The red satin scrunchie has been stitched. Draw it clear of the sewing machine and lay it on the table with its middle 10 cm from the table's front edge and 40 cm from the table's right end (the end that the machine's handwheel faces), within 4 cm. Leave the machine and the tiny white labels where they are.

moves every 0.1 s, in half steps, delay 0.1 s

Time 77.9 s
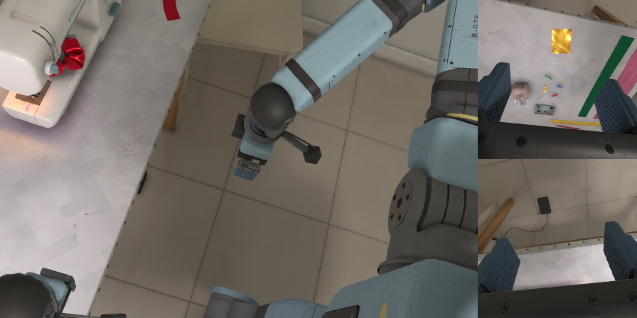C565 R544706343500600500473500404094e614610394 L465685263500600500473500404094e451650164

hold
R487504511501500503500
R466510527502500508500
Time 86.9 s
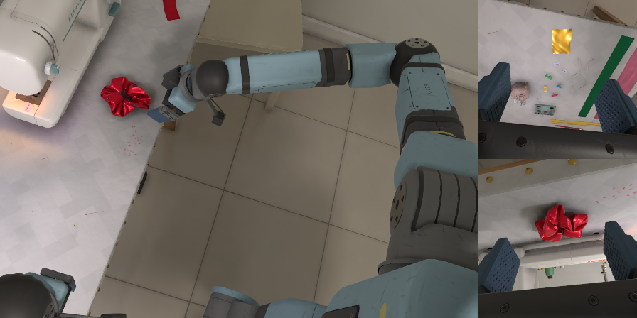C565 R503737387448584515472500404094e624674387 L465685263500600500473500404094e451651164

R553462484496500484500
R538472490496500486500
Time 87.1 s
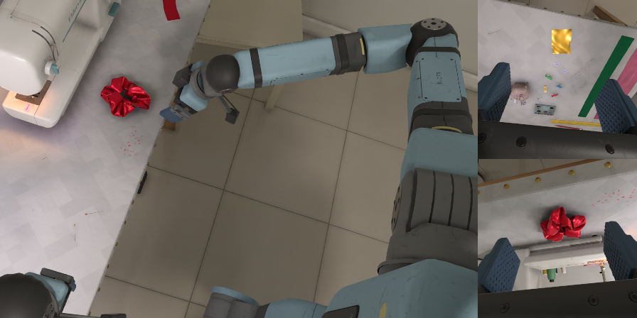C565 R509733385453587514472500404094e626664391 L465685263500600500473500404094e451651164

R522482494498500492500
R509492496
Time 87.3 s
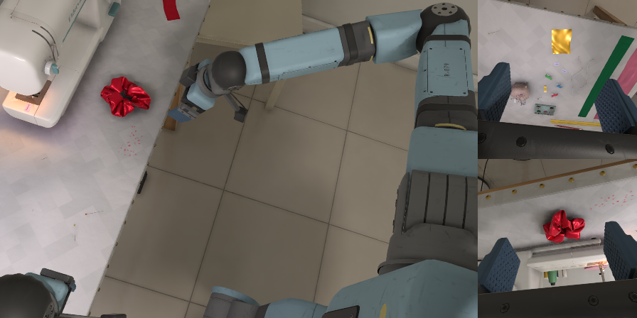C565 R511731384456589513472500404094e626658392 L465685263500600500473500404094e451651164

R503500499498500499500
hold
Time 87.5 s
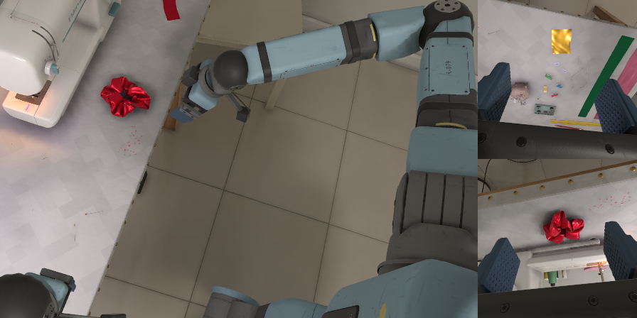C565 R512731384456589512472500404094e626658392 L465685263500600500473500404094e451651164

hold
hold
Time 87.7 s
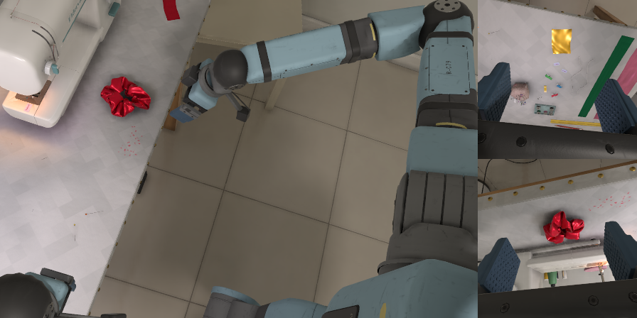C565 R512731384456589512472500404094e626658392 L465685263500600500473500404094e451651164

hold
hold
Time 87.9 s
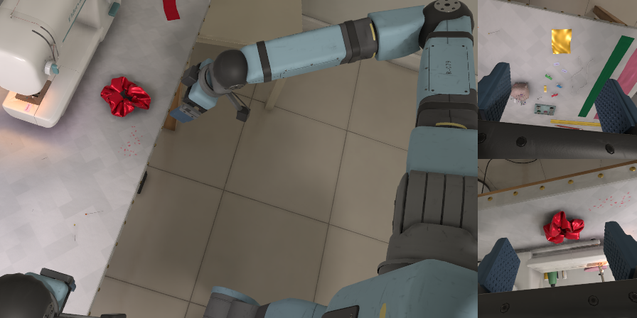C565 R512731384456589512472500404094e626658392 L465685263500600500473500404094e451651164

hold
hold
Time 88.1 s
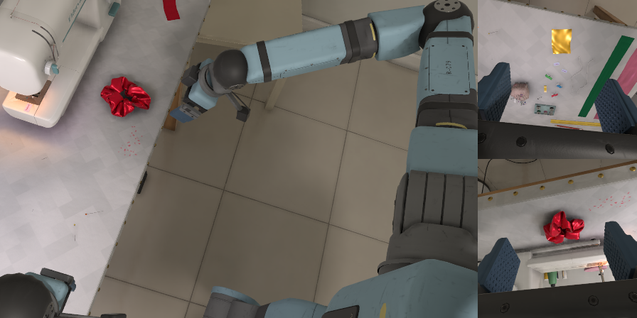C565 R512731384456589512472500404094e626658392 L465685263500600500473500404094e451651164

hold
hold
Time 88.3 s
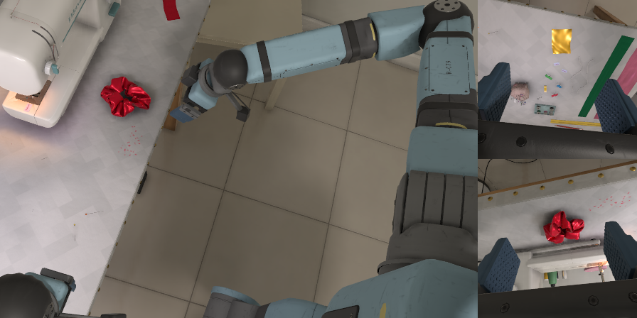C565 R512731384456589512472500404094e626658392 L465685263500600500473500404094e451651164

done
